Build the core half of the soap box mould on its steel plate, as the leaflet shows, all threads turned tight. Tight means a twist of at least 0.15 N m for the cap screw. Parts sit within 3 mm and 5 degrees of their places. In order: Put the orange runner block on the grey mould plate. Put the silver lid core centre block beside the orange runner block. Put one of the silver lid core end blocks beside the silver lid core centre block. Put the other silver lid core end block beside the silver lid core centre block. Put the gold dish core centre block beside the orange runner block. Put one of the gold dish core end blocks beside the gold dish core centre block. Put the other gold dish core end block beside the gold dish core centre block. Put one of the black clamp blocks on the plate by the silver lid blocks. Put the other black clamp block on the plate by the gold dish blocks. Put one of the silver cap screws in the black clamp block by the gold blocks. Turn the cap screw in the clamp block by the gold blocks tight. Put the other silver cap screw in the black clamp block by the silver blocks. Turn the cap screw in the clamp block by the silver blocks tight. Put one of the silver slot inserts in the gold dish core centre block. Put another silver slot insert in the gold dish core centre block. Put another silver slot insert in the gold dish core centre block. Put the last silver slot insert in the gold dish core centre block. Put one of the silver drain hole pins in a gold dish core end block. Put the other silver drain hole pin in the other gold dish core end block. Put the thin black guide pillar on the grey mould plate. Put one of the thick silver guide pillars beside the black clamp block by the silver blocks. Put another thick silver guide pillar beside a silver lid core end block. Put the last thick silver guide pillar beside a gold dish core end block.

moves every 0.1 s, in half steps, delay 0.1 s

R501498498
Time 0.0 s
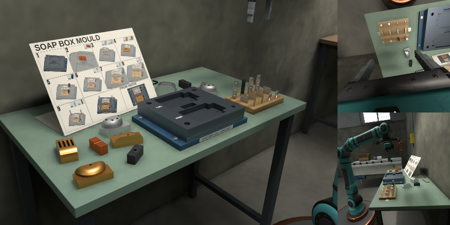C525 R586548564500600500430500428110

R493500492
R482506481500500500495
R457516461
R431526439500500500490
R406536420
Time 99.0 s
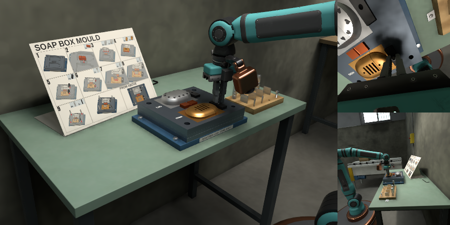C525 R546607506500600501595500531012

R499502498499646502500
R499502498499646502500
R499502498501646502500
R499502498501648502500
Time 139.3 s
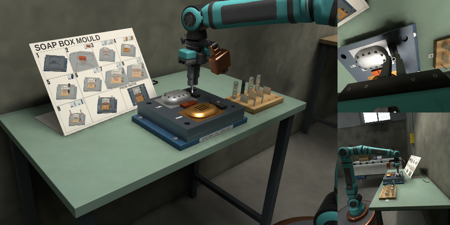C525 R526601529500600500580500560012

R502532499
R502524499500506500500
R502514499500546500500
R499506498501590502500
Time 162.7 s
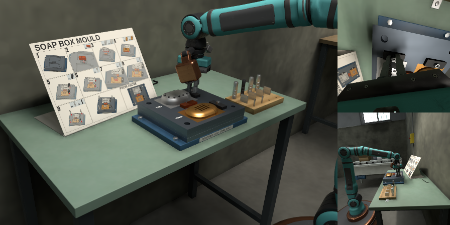C525 R526607530500600500585500448012

R501496498499646502500
R501496498499646502500
R501496498499646502500
R501496498500646500500
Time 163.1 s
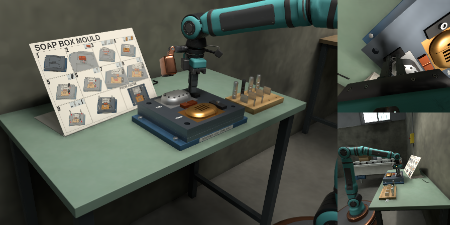C525 R526607530500600500518500402012

R501496498500646500500
R501496498500646500500
R501496498500646500500
R501496498500646500500
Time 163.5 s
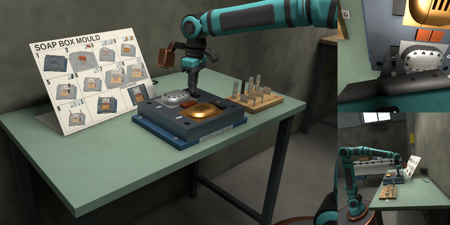C525 R526608530500600500439500420012

R501496498500646500500
R501496498501646502500
R501496498501646502500
R501496498500646500500
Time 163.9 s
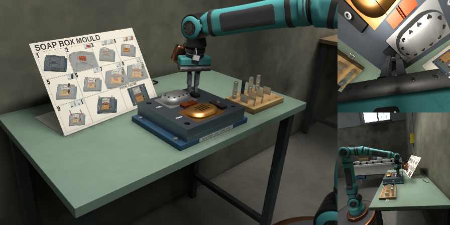C525 R526608530500600500400500491012

R501496498498646501500
R501496498498646501500
R501496498498646501500
R501496498500646500500
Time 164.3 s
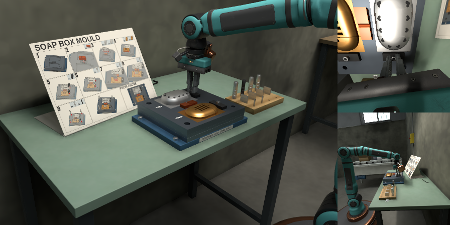C525 R526608530499600500427499568012

R501496498500646500500
R501496498498646501500
R501496498498646501500
R501496498498622501500
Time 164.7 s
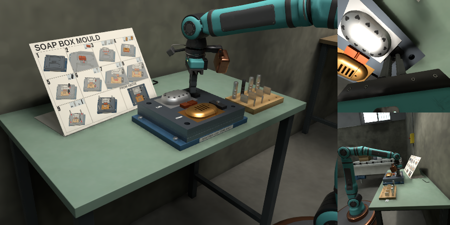C525 R526608530500600501501499600012

R501496498498578501500
hold
hold
hold
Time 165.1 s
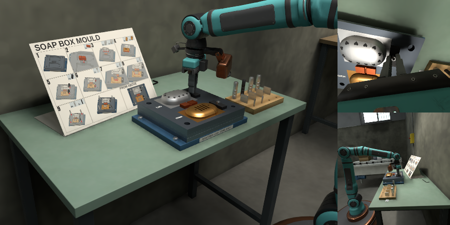C525 R526608530500600501544500590012

hold
R501496498500500500510
R501496498500500500505
hold
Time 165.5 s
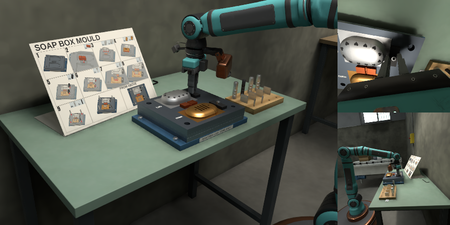C525 R526608529500600501545500589022

hold
R500498500498492501500
R500498500500456500500
R502498499500414500500
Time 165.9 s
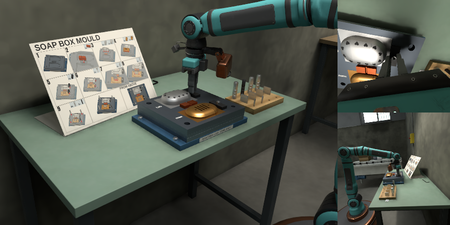C525 R526607529500600500543500590017

R502498499500382500500
R502498499500368500500
R502498499500364500500
R501498498502362499500
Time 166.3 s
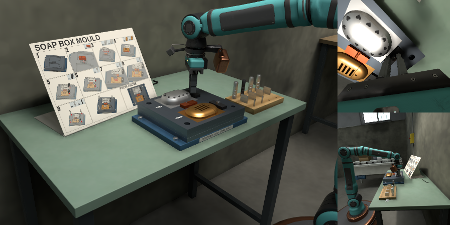C525 R526607530500600500480500598017

R501498498502362499500
R501496498502362499500
R502496499500364500500
R502498499500364500500
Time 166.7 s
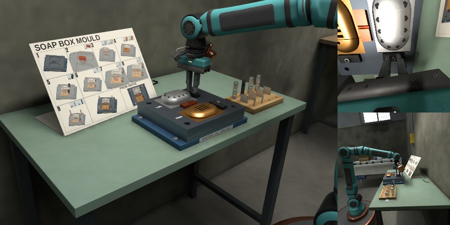C525 R526607529500600500417500555017

R502498499500364500500
R502498499501362502500
R502498499501362502500
R502498499501364502500
